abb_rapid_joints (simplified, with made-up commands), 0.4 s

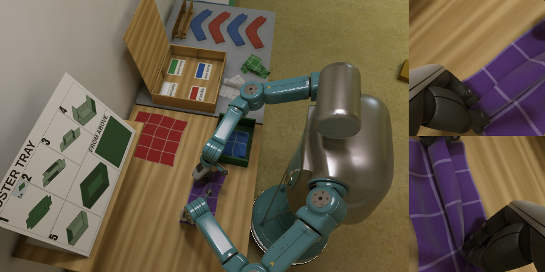R joints 85 -6 -92 68 66 -74 46, 478 103 35, -33 -20 -92, 79 48 -38, 0, tips 16 46 123, 22 55 126, 4 48 123. L joints 63 57 -64 103 65 -79 44, 472 286 32, -45 -7 -89, -89 0 45, 0, tips 17 -47 124, 22 -56 127, 5 -41 122. Torso joints 252. Base. Camera 358 618 1256, 13 -50 -85, -97 -25 0
T_ROB_R: MoveAbsJ [84.8,-5.9,-92.1,68.1,65.8,-73.7,45.8], v10, fine, tool0;
T_ROB_R: g_MoveTo 0.0;
T_ROB_R: Set_thumb [16.2,46.2,122.6];
T_ROB_R: Set_index [22.2,55.0,125.9];
T_ROB_R: Set_middle [4.2,48.2,123.4];
T_ROB_L: MoveAbsJ [63.1,56.9,-63.7,102.7,65.5,-78.7,43.9], v10, fine, tool0;
T_ROB_L: g_MoveTo 0.0;
T_ROB_L: Set_thumb [16.8,-47.1,123.9];
T_ROB_L: Set_index [21.5,-55.5,127.0];
T_ROB_L: Set_middle [4.8,-40.5,122.1];
Set_torso [252.0];
Set_base [0.0,0.0,0.0];

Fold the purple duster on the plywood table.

T_ROB_R: MoveAbsJ [84.1,-8.9,-91.4,58.5,66.9,-72.5,40.4], v100, fine, tool0;
T_ROB_R: Set_thumb [18.2,68.0,111.5];
T_ROB_R: Set_index [19.0,35.1,116.6];
T_ROB_R: Set_middle [4.6,42.4,120.5];
T_ROB_L: MoveAbsJ [64.6,53.0,-63.8,95.8,66.0,-79.5,40.5], v80, fine, tool0;
T_ROB_L: g_MoveTo 0.3;
T_ROB_L: Set_thumb [18.3,-72.6,111.0];
T_ROB_L: Set_index [18.3,-30.3,116.0];
T_ROB_L: Set_middle [4.9,-36.4,119.2];
Set_base [-0.2,0.0,0.0];
